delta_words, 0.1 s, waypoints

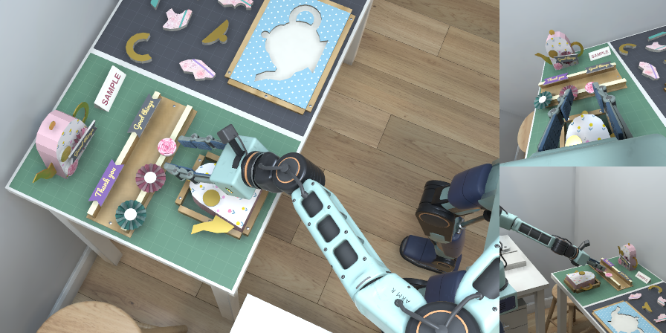R -129 1156 425, -74 58 35, 42 0 91, 48. Camera 1251, 0 94 33, 100 0 0

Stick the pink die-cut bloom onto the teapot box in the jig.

R left 22 down 7 away 27 tipnear 1 tipright 1
